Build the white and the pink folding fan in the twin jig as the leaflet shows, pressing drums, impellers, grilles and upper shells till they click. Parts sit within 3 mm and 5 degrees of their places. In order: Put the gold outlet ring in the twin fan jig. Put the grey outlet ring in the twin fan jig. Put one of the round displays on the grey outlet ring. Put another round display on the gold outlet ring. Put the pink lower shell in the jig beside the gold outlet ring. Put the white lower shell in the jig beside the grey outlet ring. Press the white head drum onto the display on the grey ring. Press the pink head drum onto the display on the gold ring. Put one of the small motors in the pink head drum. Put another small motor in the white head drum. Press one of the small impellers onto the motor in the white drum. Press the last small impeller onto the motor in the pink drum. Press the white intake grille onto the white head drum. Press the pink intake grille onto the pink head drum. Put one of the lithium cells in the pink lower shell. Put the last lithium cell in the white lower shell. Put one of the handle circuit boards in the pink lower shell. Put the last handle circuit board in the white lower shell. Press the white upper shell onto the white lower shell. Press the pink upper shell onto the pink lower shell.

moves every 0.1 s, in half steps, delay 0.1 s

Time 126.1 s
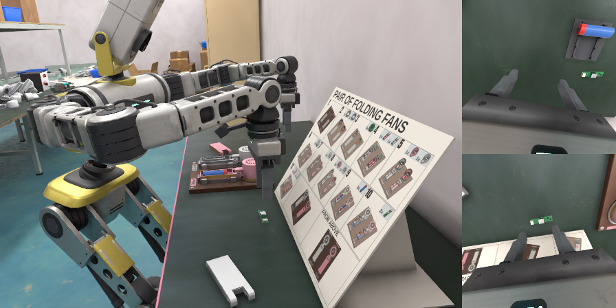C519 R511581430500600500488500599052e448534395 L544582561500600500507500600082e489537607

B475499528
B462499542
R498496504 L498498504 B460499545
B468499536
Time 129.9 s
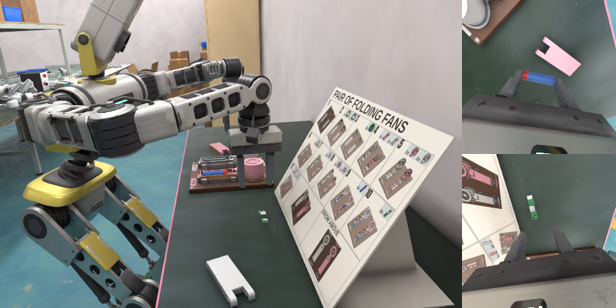C519 R507581440500600501402500480052e444535405 L496580548500600500428500569064e470534615

R507504480500422500500 L466500421500456500500e551482442
R507508480500422500500 L469500418498456501500
R507514480500422500500 L471500417498454501500
R506522478500422500500 L474500417498454501500
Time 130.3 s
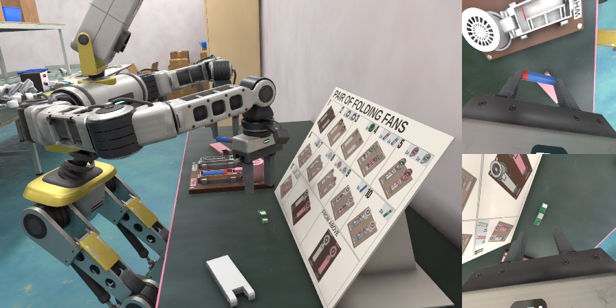C519 R509582436500600500430500428052e444536405 L488580530500600500409500542064e482531602

R506528478500422500500 L474500417500456500500
R507528482500426500500 L477504422500460500500
R505524484500434500500 L483510433500464500500
R503520488499448498500 L487512450498472501500
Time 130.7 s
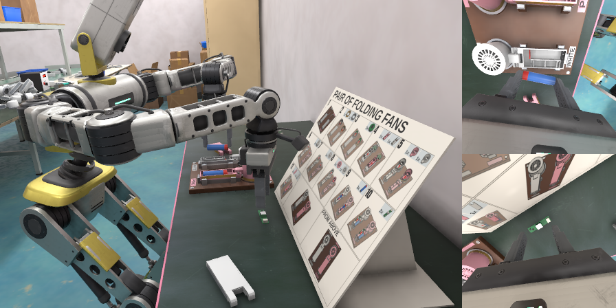C519 R510587431500600500481500402052e443538404 L482581512500600501401500510064e491529584

R503512490499466498500 L492512466497482500500
R502504496500482500500 L496508481e504498482
R502502499 L498504494500496500500e501494494
R500500500500498500500
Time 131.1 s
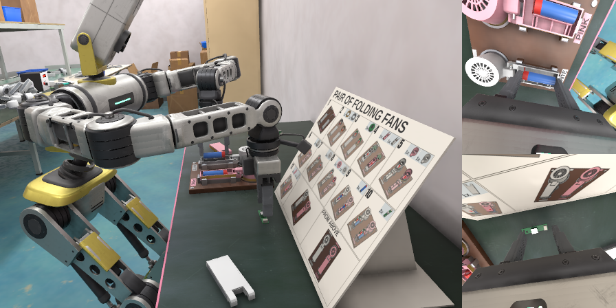C519 R511590429500600500510500400052e443540404 L480583504500600500400500495064e494529575

hold
hold
R500500500
R500502500
R500512500500502500500 L498504501
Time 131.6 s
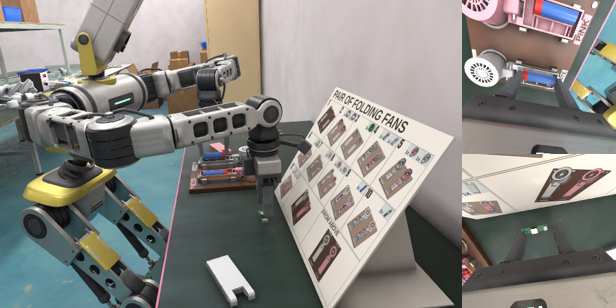C519 R511590429500600500511500401052e443540404 L480583504500600500400500494064e494528575

R497520500 L497508500
R497522500 L497514500
R500518500 L498516501
R500512500 L500512500
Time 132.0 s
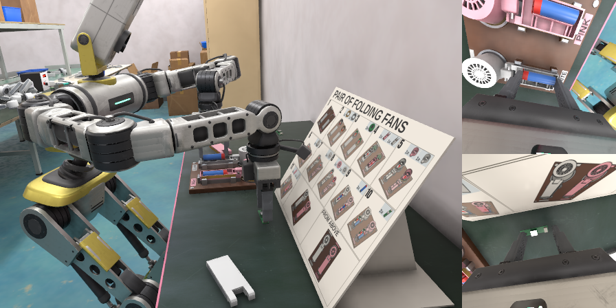C519 R510594429500600500510500400052e443541403 L480585504500600500400500494064e494529575

R500508500 L500506500
L500504500
hold
hold
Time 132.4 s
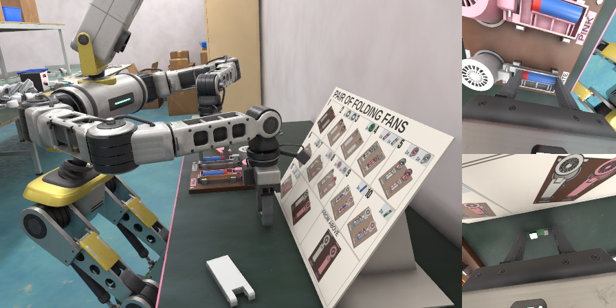C519 R510596429500600500510500400052e443542403 L480587504500600500400500494064e494530575

R500500500500500500476 L500500500500500500514
L500500500500500500508
hold
hold
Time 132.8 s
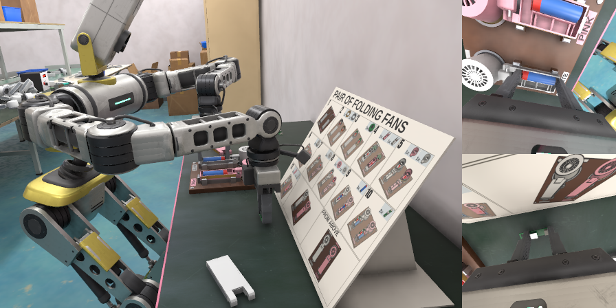C519 R510596429500600500510500400035e443542404 L480587504500600500400500494072e494530575

R500498500 L500498500
R500486500500504500500 L501490502
R500470503500510500500 L502480503500502500500
R496446511500522500500 L506474515500506500500
R492432516500536500500 L513476530500512500500
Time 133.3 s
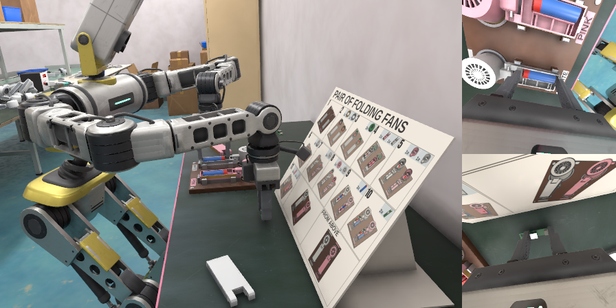C519 R510593429500600500506500400035e443541403 L480585504500600500400500495072e494529575

R489442523500552500500 L521484549500520500500
R487462527501566502500 L531494562500526500480
R486482528501572502500 L536500573500532500500
R486494528500574500500 L538502579500534500500
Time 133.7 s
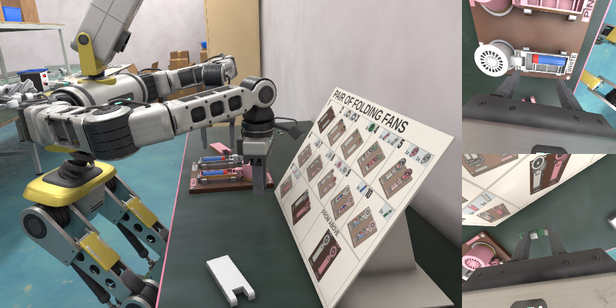C519 R508581434500600500469500405035e443536404 L485581514500600500400500509064e490529586

R486500528500574500500 L541500579501536502500e459506573
R486500528500576500500 L544500579503536500500
R484500529500576500500e501492502 L544500579502536499500
R485500531501574502500 L546500578500536500500
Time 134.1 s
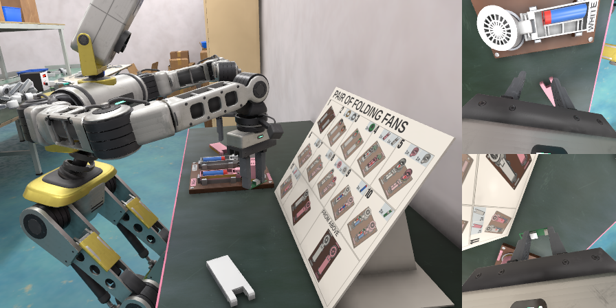C519 R505580440500600500422500437035e443535404 L494581532499600500406499535052e481532603

R487500530503574500500 L547500577500536500500
R486502528500574500500 L549502576502536499500
R486500528500574500500 L549500576502536499500
R486500528500574500500 L550500575500536500500
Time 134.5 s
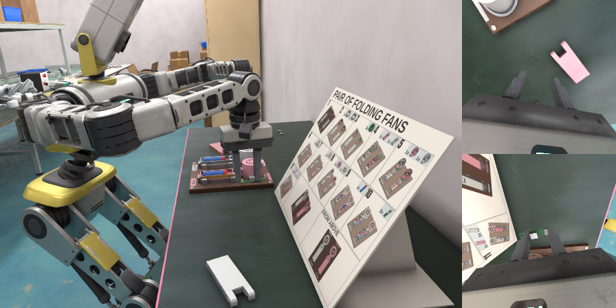C519 R502580446500600500401500489035e443534404 L504582549499600500420500559052e472535613

R486500528501576502500 L552500573500536500500
R484500529501576502500 L554500572500536497500
R485500531500574500500 L554500572500536497500
R487500530500574500500 L555502571502536499500e494498505
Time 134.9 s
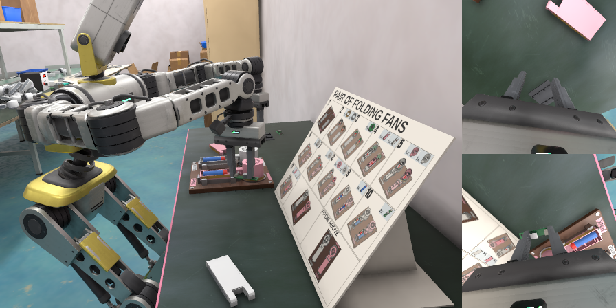C519 R499580453500600501410500544035e444534405 L516582565500600500439500579052e467536618

R486500528500576500500 L557508570500536500500e502496499
R486500528501576502500 L558514569500536500500e508500494
R484500529501574502500 L558522569502536499500e513504490
R486500528500574500500 L558528564502534499500e513502488
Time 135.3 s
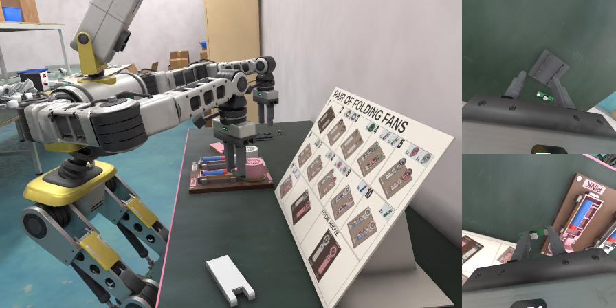C519 R496580459500600501448500586035e446534407 L528583581499600499462500592052e467536618

R487500530498574501500 L551528555500530497500
R487500530498576501500 L542524543500524497500
R484500529500576500500 L530518527502518499500
R484500529500574500500 L518512517500512500500
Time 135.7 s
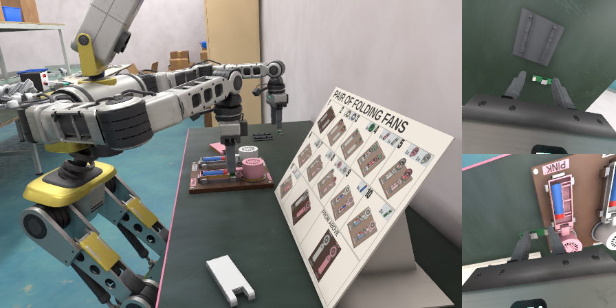C519 R492580466500600500503500600035e447533410 L540589593500600500484500599052e471537615

R486500528501574502500 L509506508
R486500528501574502500
R486500528500574500500
R487500530500576500500
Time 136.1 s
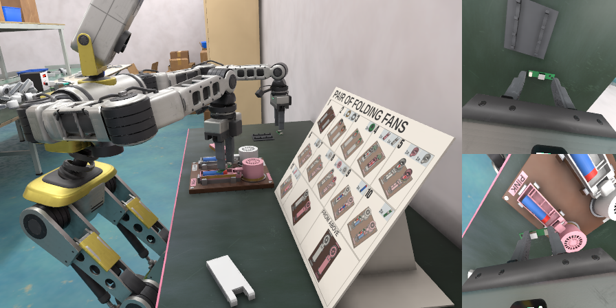C519 R489580472500600500556500583035e449532412 L542591596500600499489500599052e472537613

R487502530500576500500
R486504528500574500500
R486508525500568500500
R487512522501558502500
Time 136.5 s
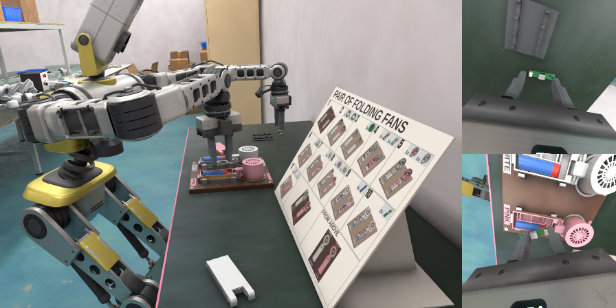C519 R486581478500600500592500539035e451531415 L542591596500600500489500599052e472537613

R492512516501542502500
R496508511500526500500
R499504506500512500500
hold
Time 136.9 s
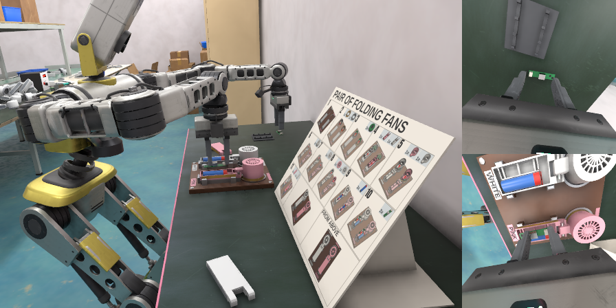C519 R484583482500600500600500507035e452531417 L542591596500600500489500599052e472537614

hold
hold
R500508497 L506506498500494500500
R501516494 L512512496502490499500
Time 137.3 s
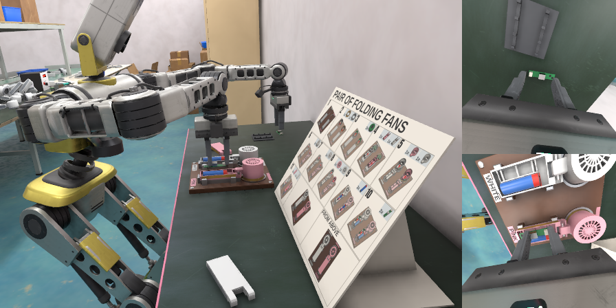C519 R484583482500600501600500506035e452531417 L542591596500600500488500599052e472537614

R499518496 L508520497
R499514498 L502524499500498500500
R501508502 L500518500
L500510500
